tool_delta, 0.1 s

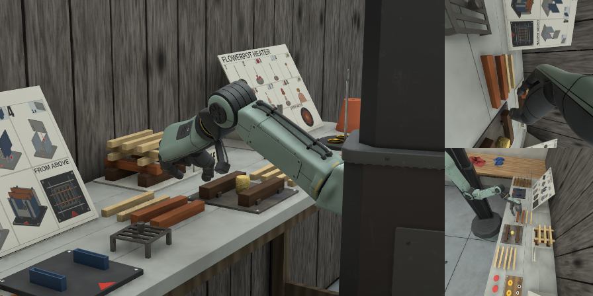R -62 398 1444, 18 70 69, -97 0 26, 22, tips 20 27 149, 20 85 150, 8 52 89, -13 48 80. Base. Camera 488, 0 23 97, 100 0 0

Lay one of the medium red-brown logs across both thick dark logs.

R518509488514500513501t500500500i500500500m500500499r500500500 B500500500
